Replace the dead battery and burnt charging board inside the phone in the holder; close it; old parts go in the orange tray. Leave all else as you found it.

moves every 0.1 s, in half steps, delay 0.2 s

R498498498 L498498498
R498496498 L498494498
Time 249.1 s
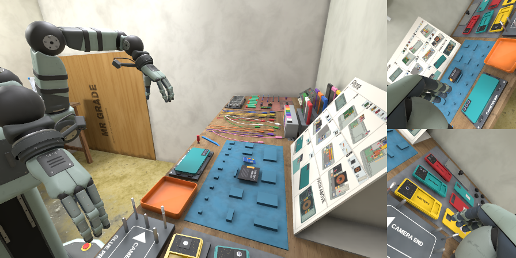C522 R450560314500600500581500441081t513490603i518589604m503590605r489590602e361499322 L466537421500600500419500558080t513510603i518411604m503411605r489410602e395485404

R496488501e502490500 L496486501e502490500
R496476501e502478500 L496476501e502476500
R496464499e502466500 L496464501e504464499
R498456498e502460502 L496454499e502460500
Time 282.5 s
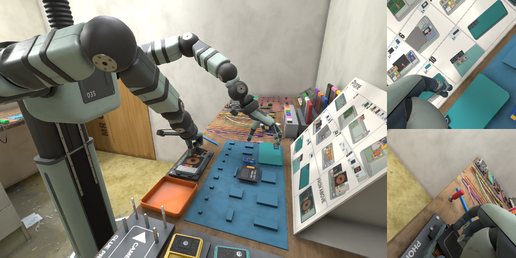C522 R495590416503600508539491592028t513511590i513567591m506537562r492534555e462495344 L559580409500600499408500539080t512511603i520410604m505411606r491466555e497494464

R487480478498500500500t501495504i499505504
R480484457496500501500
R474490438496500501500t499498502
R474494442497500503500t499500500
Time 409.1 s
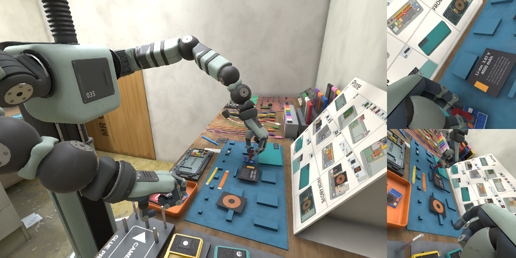C522 R482571326519598510587479545029t513511591i513567591m506537562r492534555e403481295 L546585399480598506425481563005t512470605i519452605m505453606r491464547e497498458

L498496502t501490496i499505498m500505497
L498490502t501488496i499506498
L498486502m500506497
L498482502t501490497i499505498m500505497
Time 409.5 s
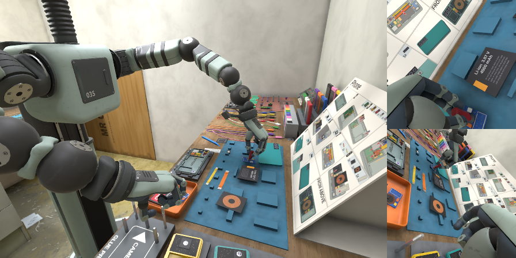C522 R482571326519598510587479545029t513511591i513567591m506537562r492534555e403481295 L546585399480598506425481563005t512470605i519452605m505452605r491464547e497498458

L498478502t501491497
L498478502m500504498
L498486502
hold
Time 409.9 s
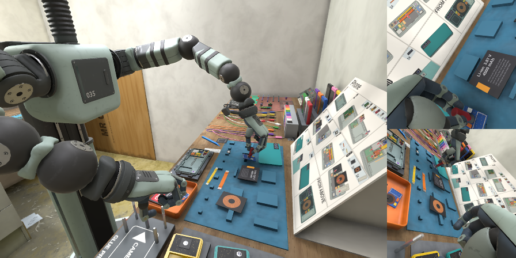C522 R482571326519598510587479545029t513511591i513567591m506537562r492534555e403481295 L546582399480598506425481563005t512470605i519452605m505452605r491464547e497495459

hold
hold
L490488500500502498500
L477478499
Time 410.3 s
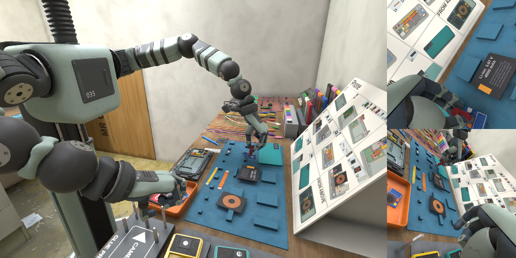C522 R482571326519598510587479545029t513511591i513567591m506537562r492534555e403481295 L546581399480598506425481563005t512470605i519452605m505452605r491464547e497495459

L445480494497506495500
L413492489494508491500
L394498487491510490500
L390498486491510490500
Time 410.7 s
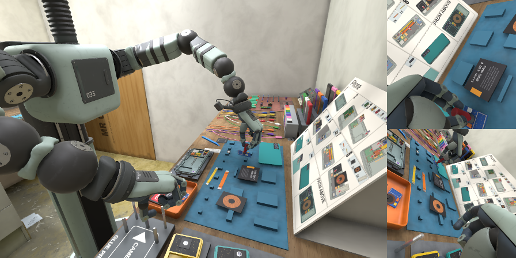C522 R482571326518598510587479545029t513511591i513567591m506537562r492534555e403481295 L536578397484599505427485567005t512470605i519452605m505452605r491464547e496490464

L388500485493512489500t501490497m500505498e497494515
L387500483493512489500t501491497m500504498e498496509
L388502485493512489500m500505498e499498496
L388500485491510490500m500504498e500498482
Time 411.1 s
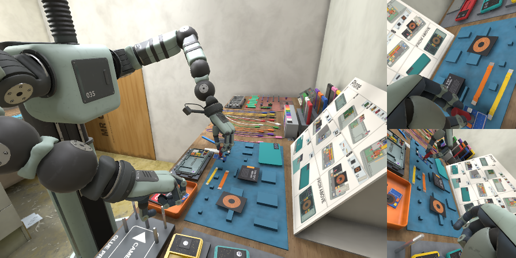C522 R482571326519598510587479545029t513511591i513567591m506537562r492534555e403481295 L513578394493600500432495573005t512470605i519452605m505452605r491464547e495487469

L392502486494510491500e502500471
L407504488494510491500e502502463
L439512492e503510469
L469520497498504498500
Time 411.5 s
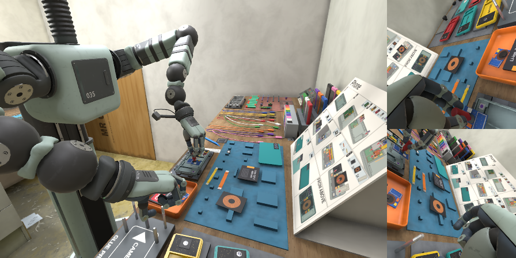C522 R482571326518598510587479545029t513511591i513567591m506537562r492534555e403481295 L492578390500600495437504578005t512470605i519452605m505452605r491464547e495487463

L490516500
L497506505500500500500
hold
hold
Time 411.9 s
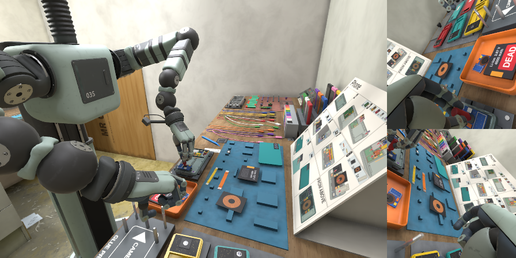C522 R482571326518598510587479545029t513511591i513567591m506537562r492534555e404481295 L488581389501600495439505579005t512470605i519452605m505452605r491464547e496490461

L498502500
L498508502498500502500
L498508502
L498502500
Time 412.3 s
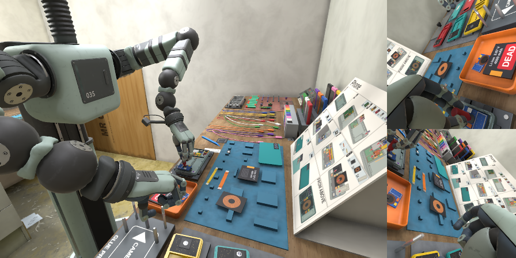C522 R482571326519598510587479545029t513511591i513567591m506537562r492534555e403481295 L487582389501600494439505579005t512470605i519452605m505452605r491464547e496490461

L496500501
L498502500
L498504502
L498504502
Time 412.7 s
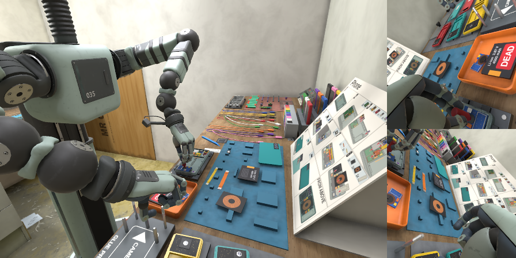C522 R482571326519598510587479545029t513511591i513567591m506537562r492534555e403481295 L487583389500600494439505579005t512470605i519452605m505452605r491464547e496491461

L499504504
hold
L498504502t501489497i499506498m500505498
L498504502i499507498
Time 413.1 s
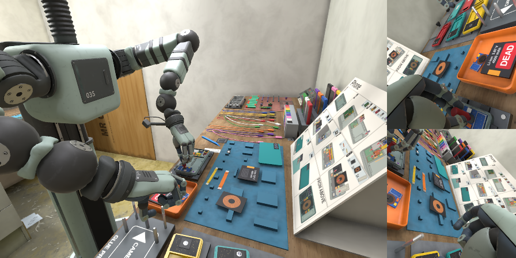C522 R482571326519598510587479545029t513511591i513567591m506537562r492534555e404481295 L487583389500600494439505579005t512469604i519452605m505452605r491464547e496491461

Lt501488496m500506498
hold
Lm500506497
L498500502
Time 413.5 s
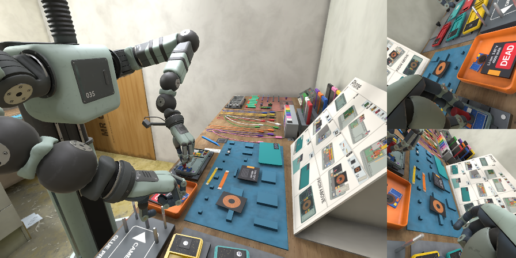C522 R482571326519598510587479545029t513511591i513567591m506537562r492534555e404481295 L487583389500600494439505579004t511469605i520452605m505452605r491464547e496491461

L498496502
L500492502
L500488502t501492497i499505498m500504498
Lt501491497
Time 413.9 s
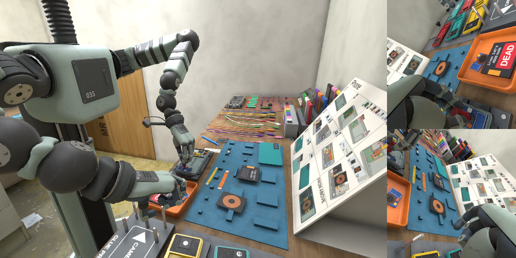C522 R482571326518598510587479545029t513511591i513567591m506537562r492534555e404481295 L487583389500600494439504579004t512469605i520452605m505452605r491464547e496491461

L498492502t501489497i499506498m500505498
Lt501491497i499505498m500504498
hold
hold
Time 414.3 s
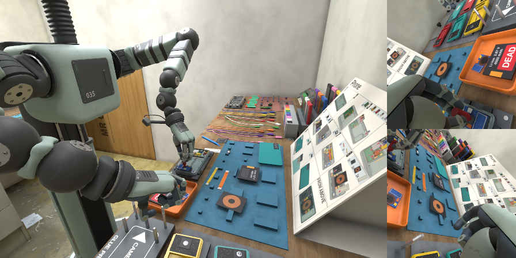C522 R482571326519598510587479545029t513511591i513567591m506537562r492534555e403481295 L488581389500600494439505579005t511470605i520452605m505452605r491464547e496490461

hold
L499502504500496502500
L501506504500494502500
L498504500500494502500
L498502498
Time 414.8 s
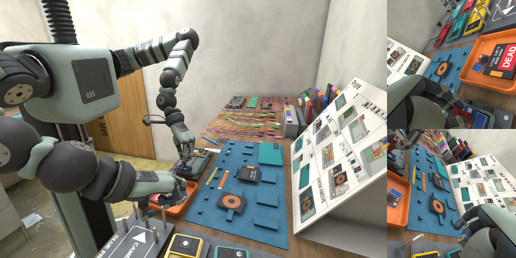C522 R482571326519598510587479545029t513511591i513567591m506537562r492534555e403481295 L488582389499600494437504578005t511470604i520452605m505452605r491464547e496490461

L498502500
L498504502
hold
L498504502
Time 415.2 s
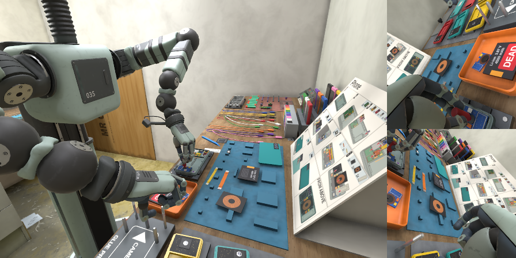C522 R482571326519598510587479545029t513511591i513567591m506537562r492534555e403481295 L488583389499600495436503576005t511470604i520452605m505452605r491464547e496491459

L498506502t502490497
hold
L499506504t502489497
Lt502488496i498506498m500505498
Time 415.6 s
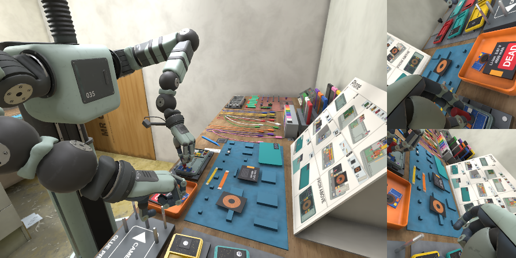C522 R482571326519598510587479545029t513511591i513567591m506537562r492534555e404481295 L488583389499600494436504576004t511470604i520453605m505453605r491464547e496491459

Lt502487496
hold
hold
L498502502t502488496
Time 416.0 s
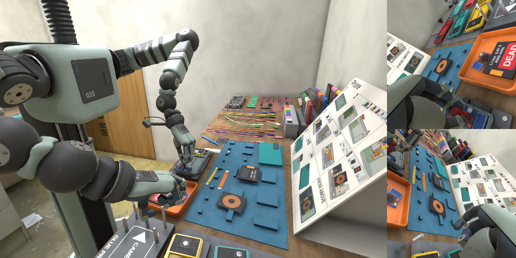C522 R482571326519598510587479545029t513511591i513567591m506537562r492534555e404481295 L488583389499600494436504576004t511469604i519452605m505452605r491464547e496491460

L497496503
L499492504
L499490504t502490497m500505498
L499490504t502491498i499506498m500504498
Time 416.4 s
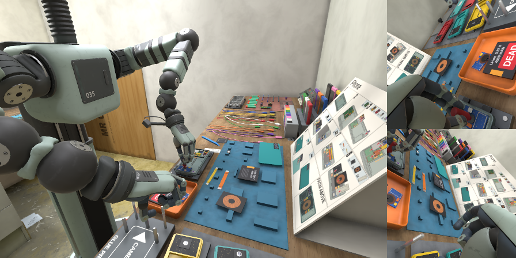C522 R482571326518598510587479545029t513511591i513567591m506537562r492534555e404481295 L488583389499600495436503577005t512469604i519452605m505452605r491464547e496490460

Lt502490497m500505498
L498494502t502490497m500504498
Lt501491497i499505498
hold
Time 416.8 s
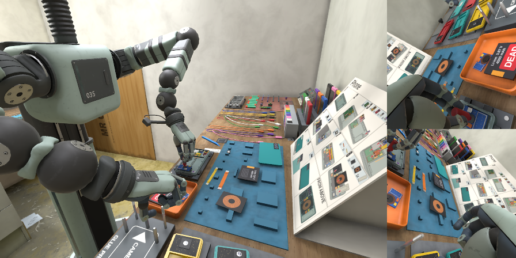C522 R482571326519598510587479545029t513511591i513567591m506537562r492534555e403481295 L488581390499600494436503576005t512470605i519452605m505452605r491464547e495489460

L498502502500504500500
L498504502500506500500
L498504502
L498502500
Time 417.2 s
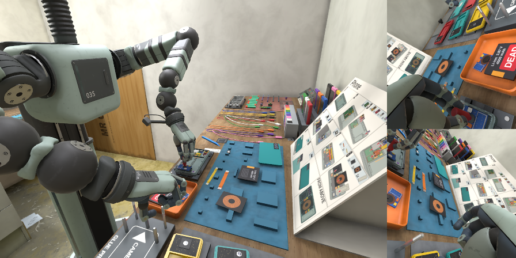C522 R482571326519598510587479545029t513511591i513567591m506537562r492534555e404481295 L488582389499600495437503578005t512470605i519452605m505452605r491464547e496490461

L498502500
L498502500
L498504502
L498504502
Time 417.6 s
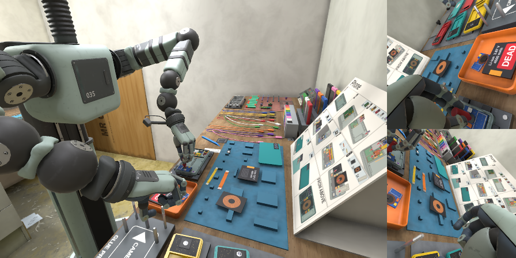C522 R482571326519598510587479545029t513511591i513567591m506537562r492534555e403481295 L488583389498600495438503578005t512470605i519452605m505452605r491464547e496490461

L499504504
L499506504t502489497i499506498
L498506502500500502500t502488496m500505498
Lt502487496i499507498
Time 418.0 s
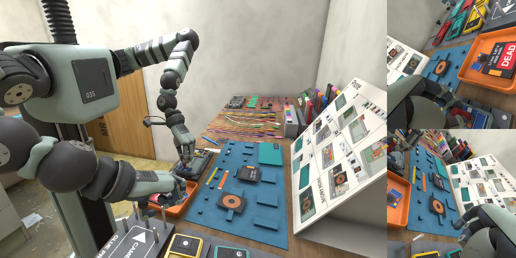C522 R482571326519598510587479545029t513511591i513567591m506537562r492534555e404481295 L488583389499600494438504578005t512470605i519452605m505452605r491464547e496491461

hold
hold
L498500502
L498496502
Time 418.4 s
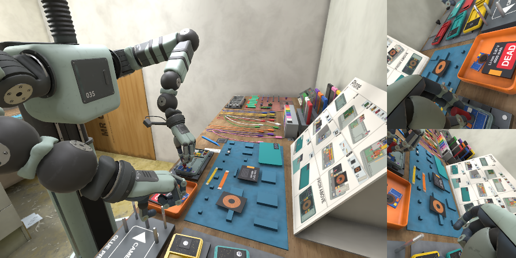C522 R482571326519598510587479545029t513511591i513567591m506537562r492534555e404481295 L488583389498600494438503578004t512469605i520452605m506452605r491464547e496491461

L499492504
L499490504t501490497m500505498
L501490504t501492497i499506497m500504498
Lt501490497i499507497m499505498
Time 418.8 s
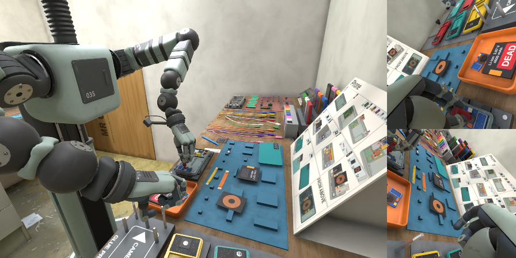C522 R482571326518598510587479545029t513511591i513567591m506537562r492534555e403481295 L488582389498600495438502578005t512469605i520452605m506452606r491464547e496490461

Lt501491497i499505498m499504498
hold
hold
hold
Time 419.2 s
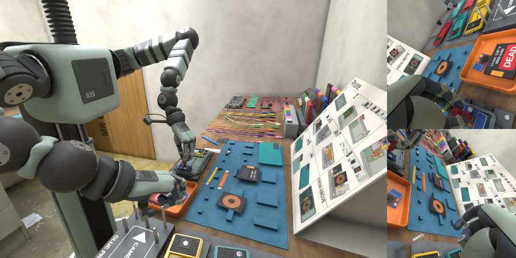C522 R482571326519598510587479545029t513511591i513567591m506537562r492534555e403481295 L488581389498600495438503578005t512470605i520452605m505452605r491464547e495489461

L496504501501498496500
L494508501502494491500
L494506499
L496502499
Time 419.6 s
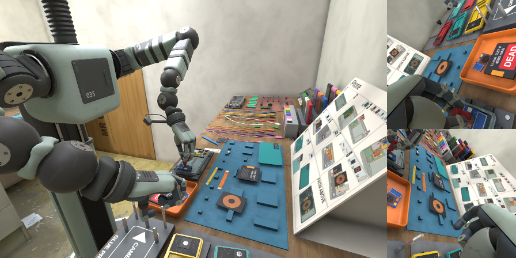C522 R482571326518598510587479545029t513511591i513567591m506537562r492534555e403481295 L488582389500600495437503577005t512470605i520452605m505452605r491464547e495489458

L498502500
hold
L498502502
L498504502
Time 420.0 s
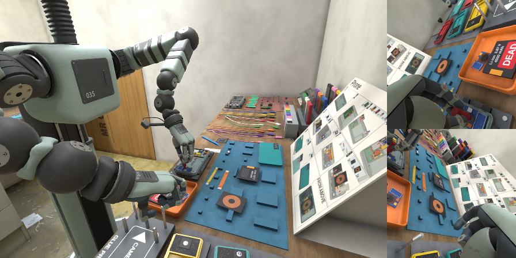C522 R482571326519598510587479545029t513511591i513567591m506537562r492534555e404481295 L488583389502600496436504577005t512470605i520452605m505452605r491464547e495490457

L498506502
Lt502490497i498506498
L498506502t502488497
Lt502487496i498507497m500505498
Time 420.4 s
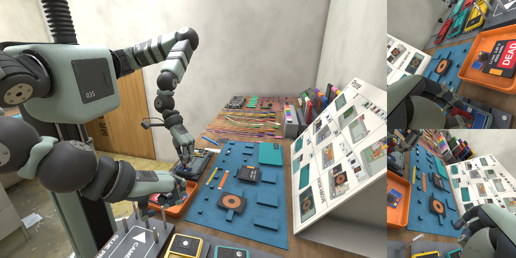C522 R482571326519598510587479545029t513511591i513567591m506537562r492534555e404481295 L488583389502600496436505577004t512470605i520452605m505452605r491464547e495490457

L499504504500500500500
hold
L498504502502500502500
L502504498510500508500
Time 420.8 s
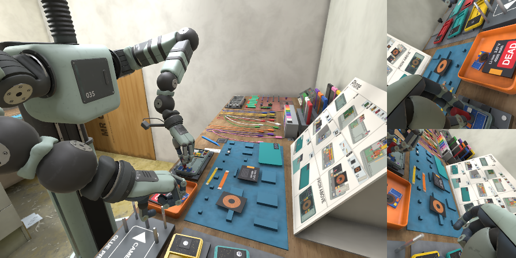C522 R482571326519598510587479545029t513511591i513567591m506537562r492534555e404481295 L488583389502600495436505577004t511469605i519452605m505452605r491464547e495490457

L506504492518500516500e496494481
L508504490525500521500e494492473
L510506490525500521500
L510506490525500521500
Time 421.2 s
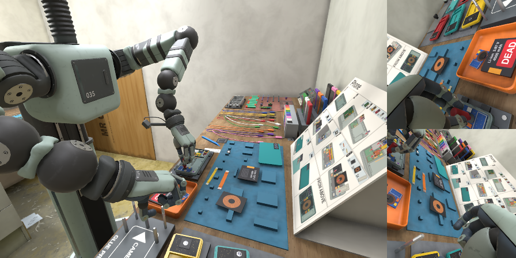C522 R482571326519598509587479545029t513511591i513567591m506537562r492534555e404481295 L488583388494600504436493576004t511470605i519453604m505453605r491464547e494488453

L510506490525500521500
L508506492525500521500
L506506492523500519500
L503504495515500513500
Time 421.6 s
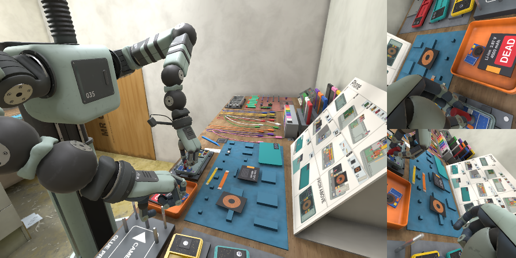C522 R482571326519598510587479545029t513511591i513567591m506537562r492534555e404481295 L490584386480595522439470573004t511470605i519453604m505453605r491464547e492487446

L500500500505500505500
L497494505498500498500
L495486507492500494500
L494478508487500489500t503489496i499505498m500503498
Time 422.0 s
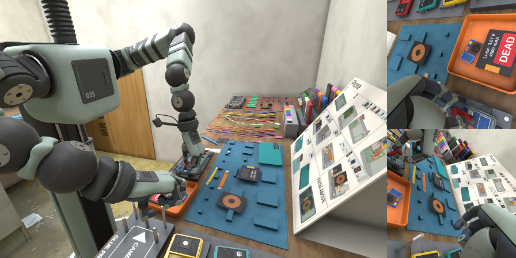C522 R482571326518598510587479545029t513511591i513567591m506537562r492534555e404481295 L491584385472591531441459570004t511470605i519452604m505453605r491464547e492487443

L492476508485500487500t503491497i500504499m500503499
L494486508488500492500
L497494505i499506498
hold
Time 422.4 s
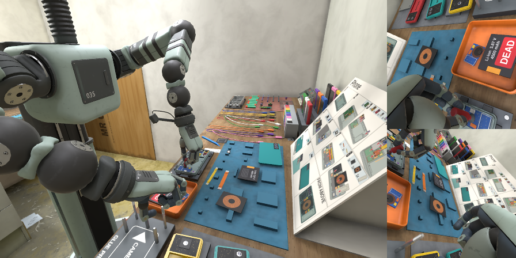C522 R482571326518598510587479545029t513511591i513567591m506537562r492534555e403481295 L490580386479595523439469573005t512469605i520451605m505452605r491464547e492484448

hold
hold
hold
L516498500497500497500
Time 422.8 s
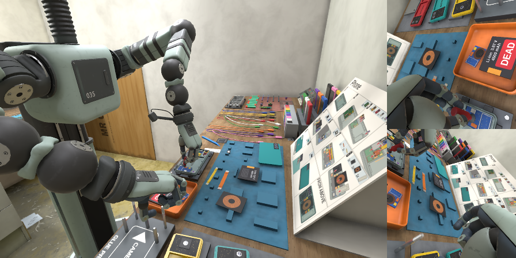C522 R482571326518598510587479545029t513511591i513567591m506537562r492534555e403481295 L490580386479595521439470573005t513469605i520451605m505452605r491464547e492484448

L536498498494500493500
L561498496489498488500
L579498496484498485500e513522532
L593496495479498482500e514526536
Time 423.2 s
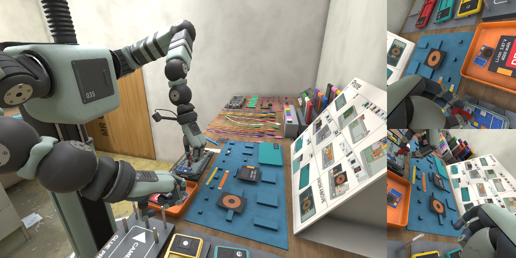C522 R482571326519598510587479545029t513511591i513567591m506537562r492534555e403481295 L497580385484597518437476574005t513469605i520451605m505452605r491464547e493485450

L599496494479498482500e511524532
L601494491479498482500t500492497e510526524
L601496491479498480500
L595496493481498482500
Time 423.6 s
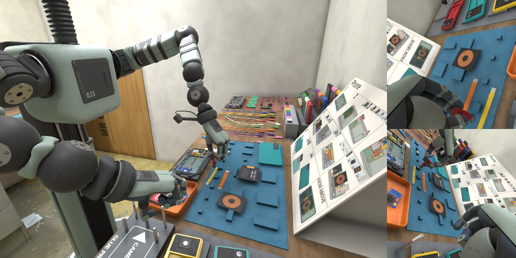C522 R482571326519598510587479545029t513511591i513567591m506537562r492534555e404481295 L518580383496600504434495575005t512470605i520452605m505452605r491464547e495490457

R498498502 L583498495484498483500t501489497i499506498m500504498
L557502497487498489500t502491497
L531510499492500494500t502491498i499505498
L512506499
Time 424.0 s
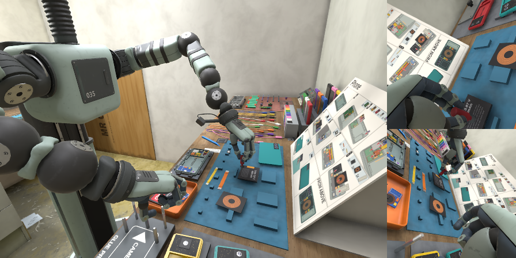C522 R482571326519598510587479545029t513511591i513567591m506537562r492534555e403481295 L536580381507599492434511574005t512470604i520452605m505452605r491464547e497495459

L502502502498500498500
hold
L497498503
L497500503502500500500
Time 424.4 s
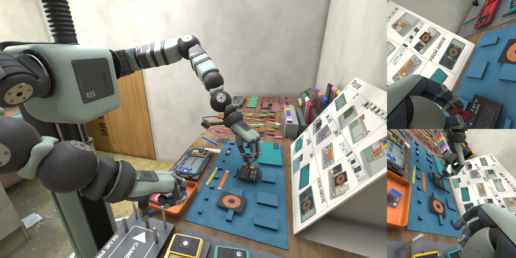C522 R482571326519598510587479545029t513511591i513567591m506537562r492534555e403481295 L538581381509599491434513574005t512470605i520452605m505452605r491464547e497496460

L498510500504502499500
L500520498508502498500
L500522498506502499500
L500516500
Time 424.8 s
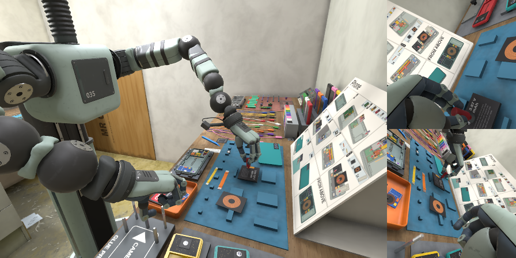C522 R482571326519598510587479545029t513511591i513567591m506537562r492534555e403481295 L538583381509599494435511575005t512470605i520452605m505452605r491464547e497497457

L498510502
L497504505
L497498505t501489496i499506498
L497490505t501488496i498507498m500504498
